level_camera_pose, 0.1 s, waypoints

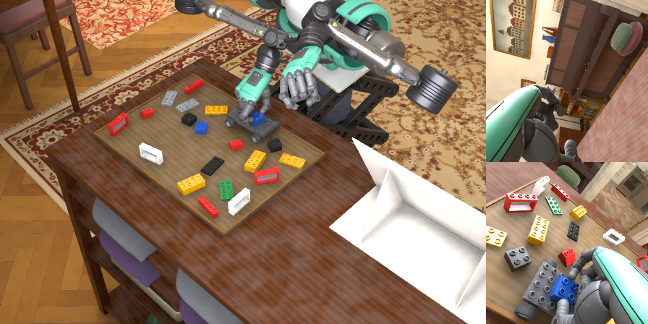R 25 1098 1284, 3 100 -3, -68 0 -73, 19, tips 18 23 107, 18 69 107, 6 45 63, -10 43 56, -22 42 51. L 126 870 1047, 24 74 -63, 67 35 66, 24, tips 16 -20 106, 17 -74 107, 6 -44 75, -10 -40 66, -21 -39 60. Base. Camera 1969, -1 70 71, 100 1 0
R506774571503600497432500427019t500500500i500500500m500500500r500500500l500500500 L532718512524574437567535566024t500500500i500500500m500500500r500500500l500500500 B500500500

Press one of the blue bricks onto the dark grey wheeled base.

R506769571503600497432500427021t500497500i500504500m500500501r500500501 L532718512523575438567534566023
